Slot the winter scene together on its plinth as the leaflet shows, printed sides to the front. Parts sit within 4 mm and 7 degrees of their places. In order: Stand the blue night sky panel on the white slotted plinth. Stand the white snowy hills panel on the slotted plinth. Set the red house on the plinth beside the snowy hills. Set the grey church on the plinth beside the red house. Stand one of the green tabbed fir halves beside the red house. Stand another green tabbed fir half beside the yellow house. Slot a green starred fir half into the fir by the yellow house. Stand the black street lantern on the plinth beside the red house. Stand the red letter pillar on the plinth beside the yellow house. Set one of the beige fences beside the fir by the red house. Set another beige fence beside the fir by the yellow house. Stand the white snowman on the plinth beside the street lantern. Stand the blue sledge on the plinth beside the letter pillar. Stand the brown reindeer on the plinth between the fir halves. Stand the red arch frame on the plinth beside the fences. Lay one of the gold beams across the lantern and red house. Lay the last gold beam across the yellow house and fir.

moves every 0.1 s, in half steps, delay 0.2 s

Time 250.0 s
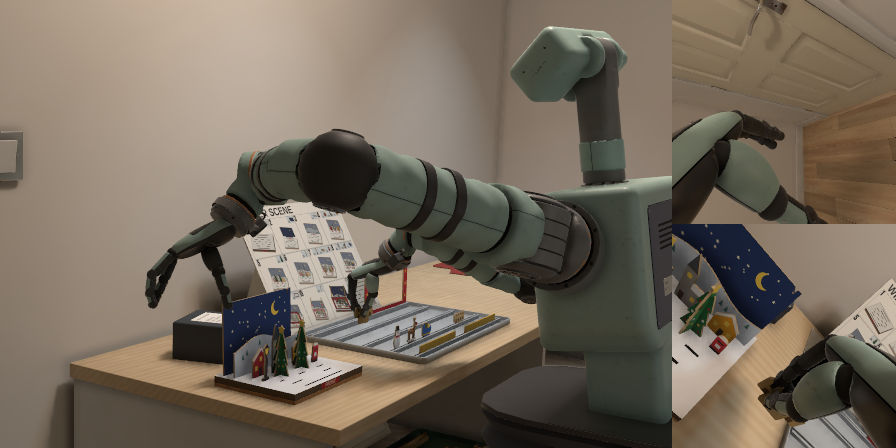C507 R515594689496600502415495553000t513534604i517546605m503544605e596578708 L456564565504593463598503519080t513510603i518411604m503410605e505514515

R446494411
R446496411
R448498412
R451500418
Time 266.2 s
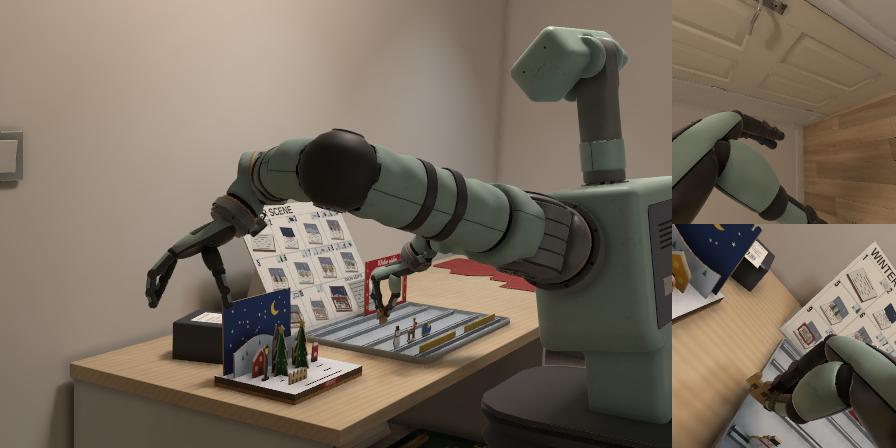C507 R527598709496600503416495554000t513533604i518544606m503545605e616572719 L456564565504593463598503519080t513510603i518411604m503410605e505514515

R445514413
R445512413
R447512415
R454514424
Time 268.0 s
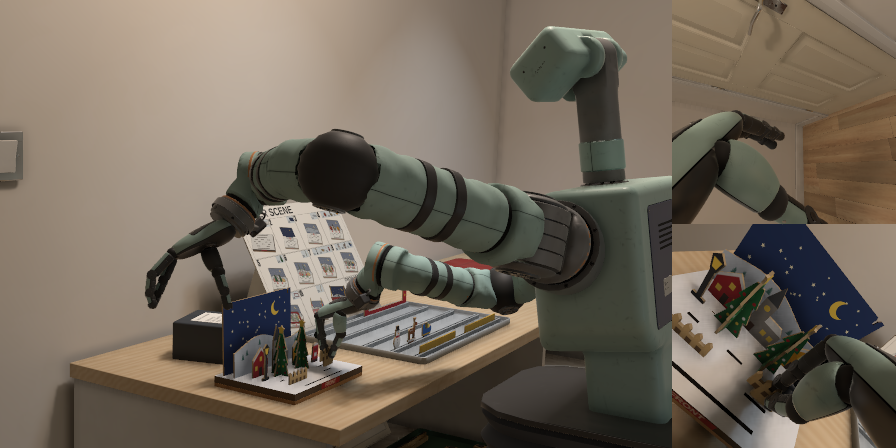C507 R504608673495600503416495553000t513533604i518544606m503545605e588581699 L456564564504593463598503519080t513510603i518411604m503410605e505514515

hold
R502500500502502504500
R500504498501504506500
R500504498502502504500
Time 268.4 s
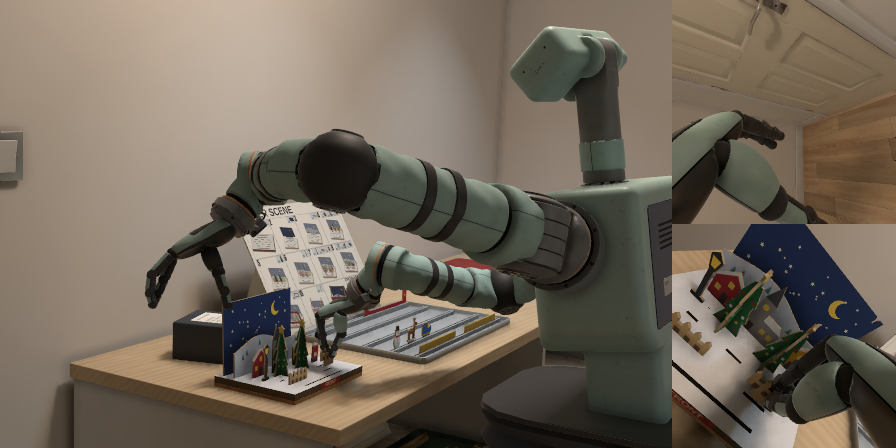C507 R504608673495600503416494554000t513533604i518544606m503545605e588582699 L456564564504593463598503519080t513510603i518411604m503410605e505514515

R502504500
hold
R502502500
R502504500
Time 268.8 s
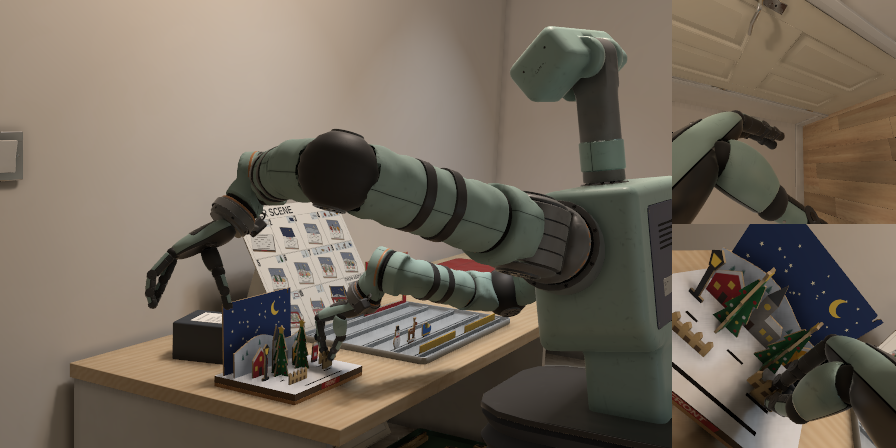C507 R503610673493600504417492555000t513533604i518544606m503545605e588582698 L456564564504593463598503519080t513510603i518411604m503410605e505514515

R504504500
hold
hold
R502500502
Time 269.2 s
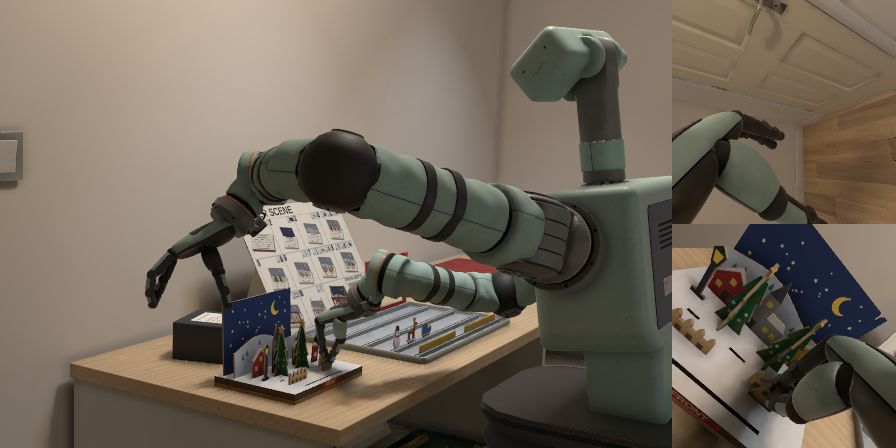C507 R503611673492600504417491555000t513533604i518544606m503545605e589583698 L456564564504593463598503519080t513510603i518411604m503410605e505514515

hold
hold
R502492500
R502486500
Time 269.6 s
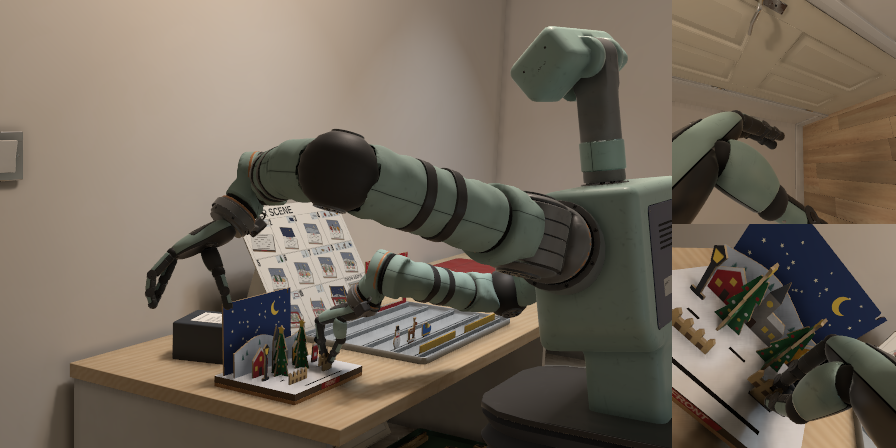C507 R503611673493600504417491555000t513534604i518544606m503545605e589583698 L456564564504593463598503519080t513510603i518411604m503410605e505514515

R504486500
hold
hold
hold
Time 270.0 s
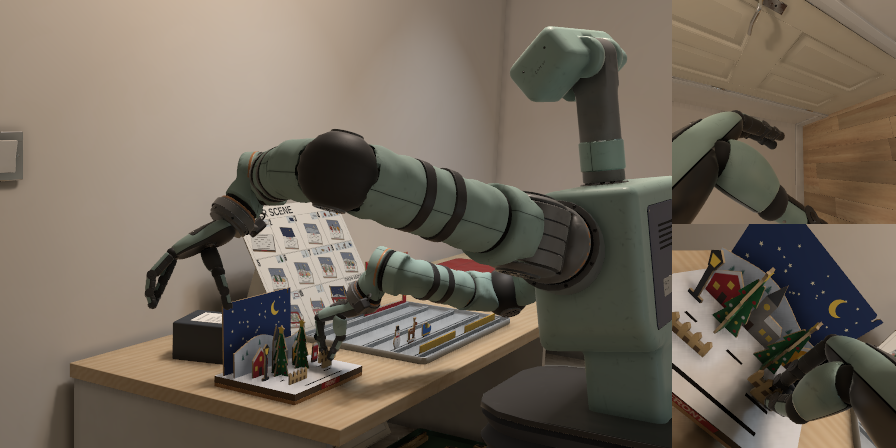C507 R503609673493600504417492555000t513534604i518544606m503545605e588582698 L456564565504593463598503519080t513510603i518411604m503410605e505514515

R502500498498498498500
R502500498498496498500
R502500500
R502502502
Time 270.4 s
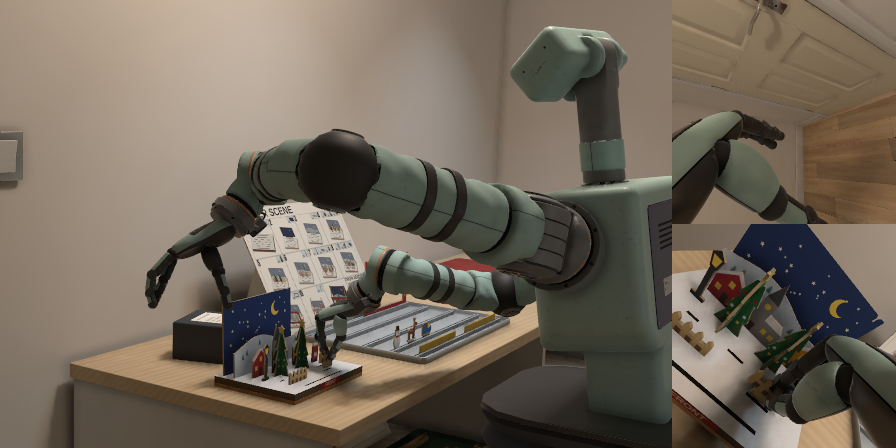C507 R503609673494600503416493553000t513534604i518544606m503545605e588582698 L456564564504593463598503519080t513510603i518411604m503410605e505514515

R502502500
R504502500
R504504500
R502504500
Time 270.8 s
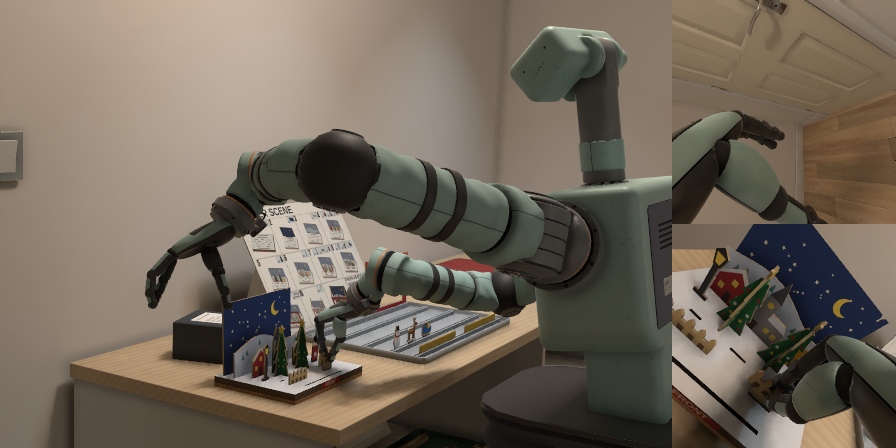C507 R503611673494600503416493553000t513534604i518544606m503545605e589582698 L456564564504593463598503519080t513510603i518411604m503410605e505514515

hold
hold
hold
R502502500502504500500e494496499
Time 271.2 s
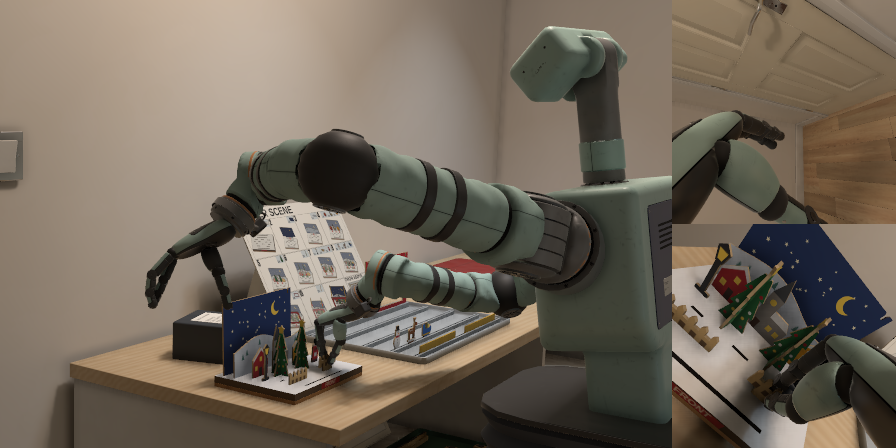C507 R503611673494600503416493553000t513534604i518544606m503545605e589583698 L456564564504593463598503519080t513510603i518411604m503410605e505514515

R502508500504506500500
R502510498
R502508500
R502504500
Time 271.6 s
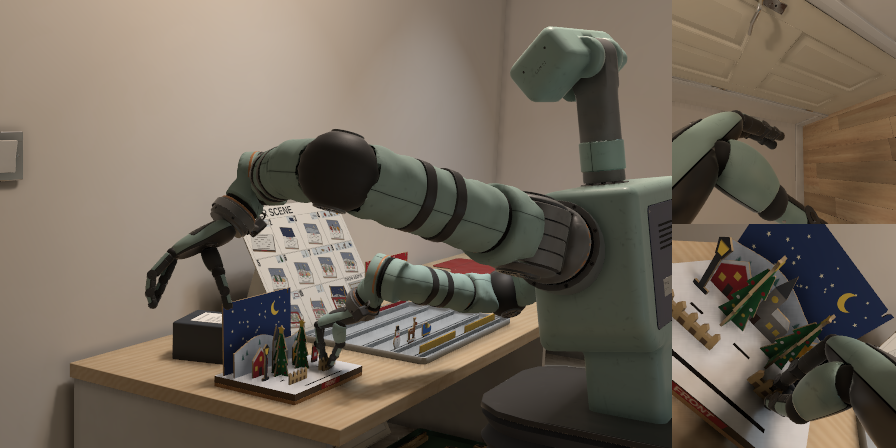C507 R503613673494600505417492555000t513534604i518544606m503545605e588583698 L456564564504593463598503519080t513510603i518411604m503410605e505514515

Rt501509497
hold
hold
hold
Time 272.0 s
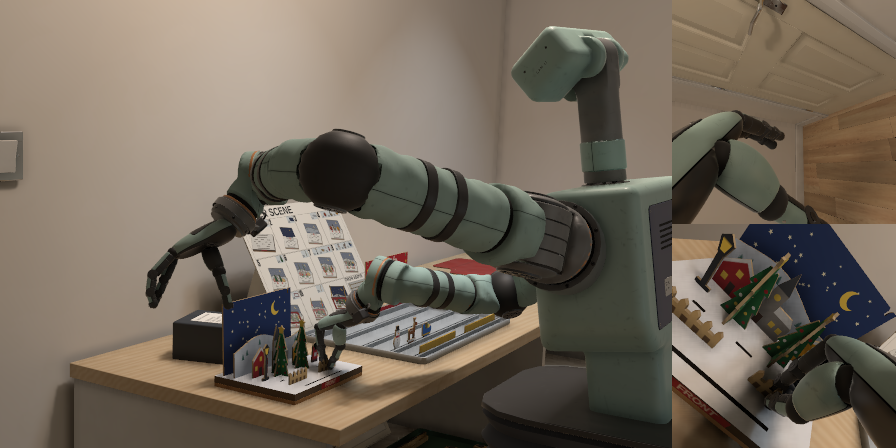C507 R503614673494600505417492555000t513534604i518544606m503545605e588583698 L456564564504593463598503519080t513510603i518411604m503410605e505514515

hold
R502502500500502498500
R502504502498504498500
R502504502498504500500
